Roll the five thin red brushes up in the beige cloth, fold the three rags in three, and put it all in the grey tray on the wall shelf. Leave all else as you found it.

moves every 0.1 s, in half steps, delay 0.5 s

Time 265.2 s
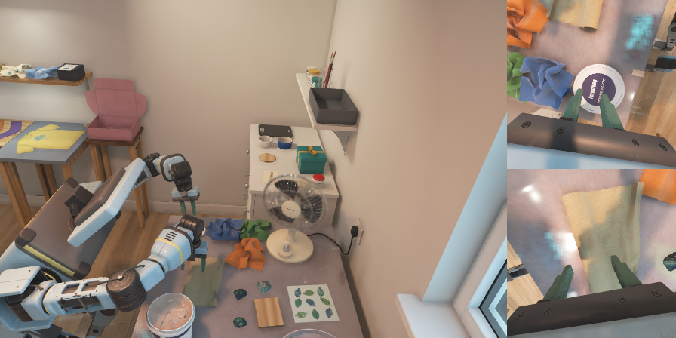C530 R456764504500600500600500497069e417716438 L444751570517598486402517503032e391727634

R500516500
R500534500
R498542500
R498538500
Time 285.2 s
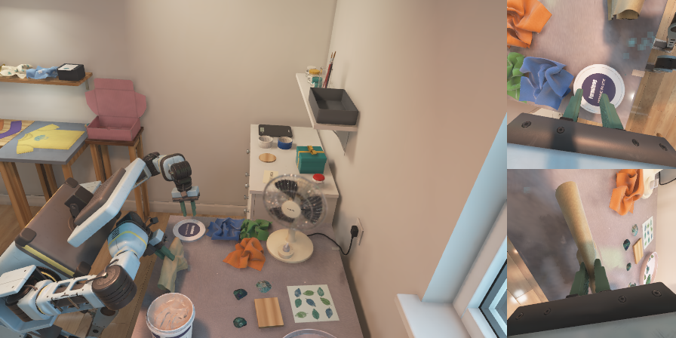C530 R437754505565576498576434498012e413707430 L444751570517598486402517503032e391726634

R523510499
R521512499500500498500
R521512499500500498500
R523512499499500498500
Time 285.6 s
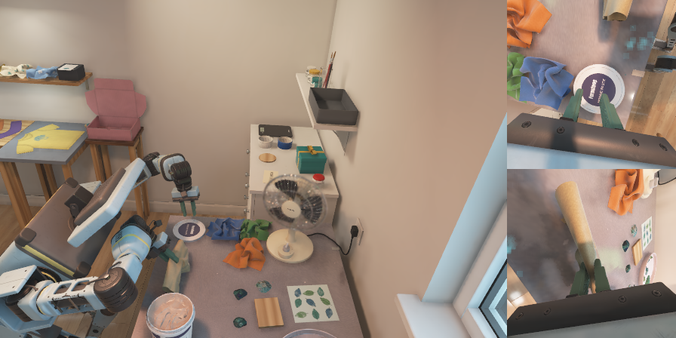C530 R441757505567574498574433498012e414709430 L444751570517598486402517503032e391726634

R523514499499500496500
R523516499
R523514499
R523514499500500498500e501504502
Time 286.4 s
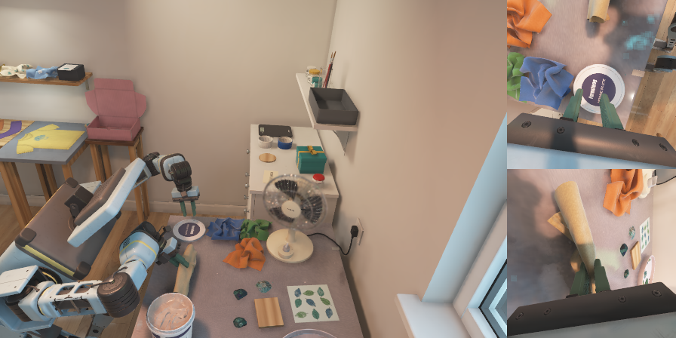C530 R451763504569572498572431498012e416714429 L444751570517598486402517503032e391726634

R516512500499498498500
R516512500
R515514499500500498500
R513512499
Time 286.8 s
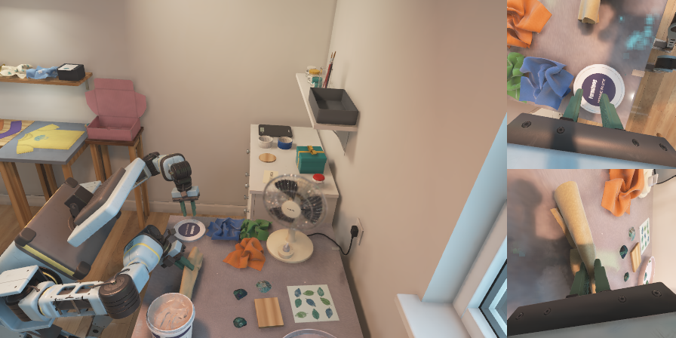C530 R456766504571571498571429497012e416715429 L444751570517598486402517503032e391726634

R508506500
hold
R500500500
hold
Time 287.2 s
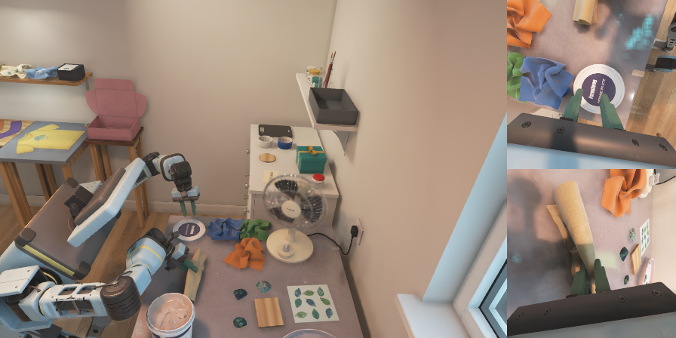C530 R459768504572570498570428498012e417717429 L444751570517598486402517503032e391726634

hold
R502504500
R504508499
R504510499
R504510499
hold
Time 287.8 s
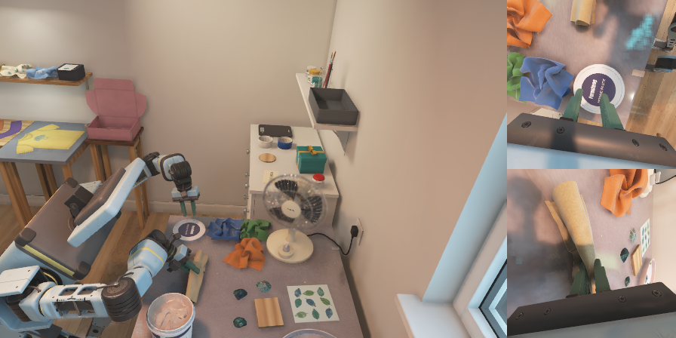C530 R460769504572570498570428498012e417718429 L444751570517598486402517503032e391726634

hold
hold
hold
R504496499500500500526
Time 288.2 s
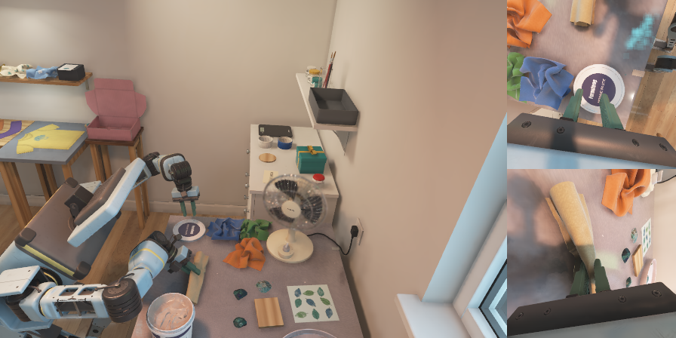C530 R461771504572570498570428498012e417719429 L444751570517598486402517503032e391726634

R510490500
R512488501
R508490500
R498494500
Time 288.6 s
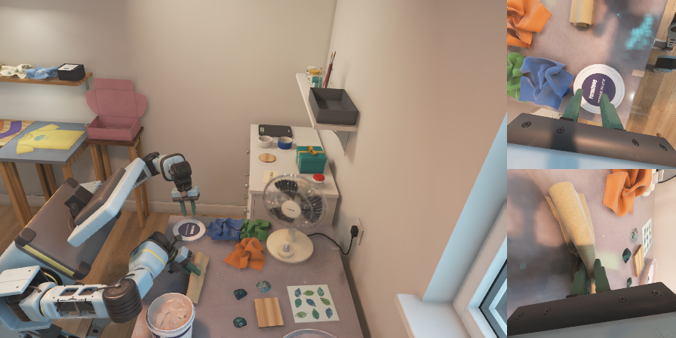C530 R461772504572570498570428498012e417720429 L444751570517598486402517503032e391726634

R487498501
R481500502
R479500501
R477500501
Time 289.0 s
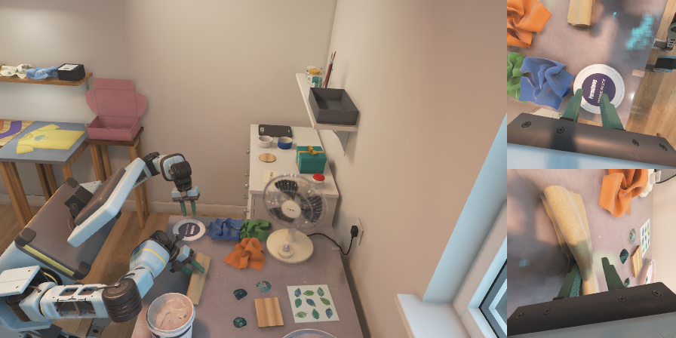C530 R463769504572570498570428498038e417719429 L444751570517598486402517503032e391726634

R475500500
R473500502
R473500502
R473500502
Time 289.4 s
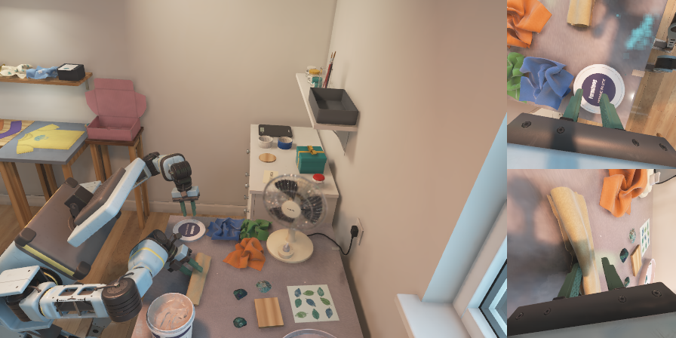C530 R460769504572570498570428498038e417718429 L444751570517598486402517503032e391726634

R473498500e497488505
R475494500499500504500
R479492501500500508500
R479490501500500510500
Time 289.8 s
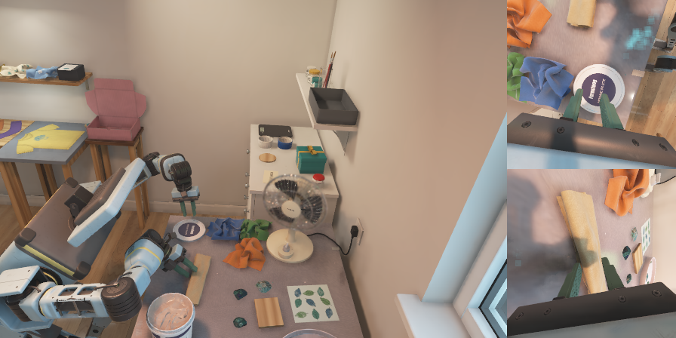C530 R454769504572569498569428498038e417718429 L444751570517598486402517503032e391726634

R481490502500500508500
R487494501
R496498499500500502500
hold
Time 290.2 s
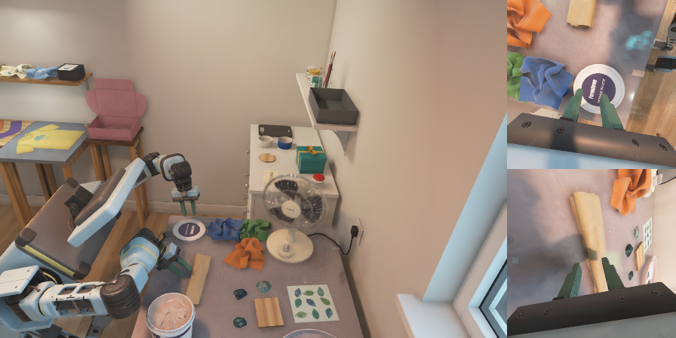C530 R449768505570571498571430498038e416716430 L444751570517598486402517503032e391726634

hold
R508494500501500513522
R514488501502500523500
R516484500502502527500
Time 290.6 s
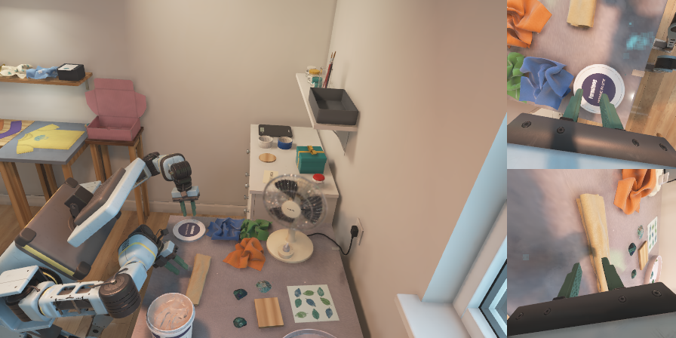C530 R446767505567574498574433498038e416715430 L444751570517598486402517503032e391726634

R516486500502500527500
R516488500501500529500
R517490498501500529500
R519494498501500529500
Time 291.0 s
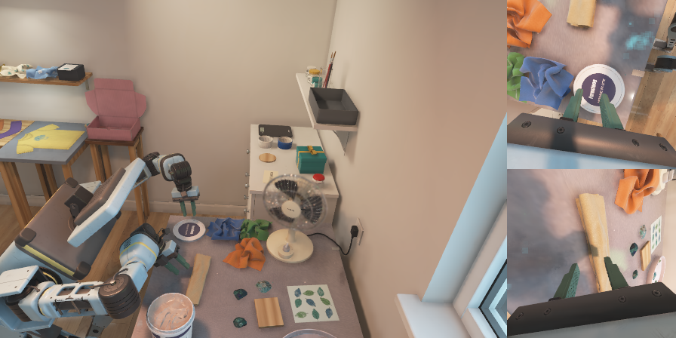C530 R447765505560580498580440498059e416715429 L444751570517598486402517503032e391726634

R523500499501500531500
R523506499500500533500
R523508499502500533500
R521510497502500533500
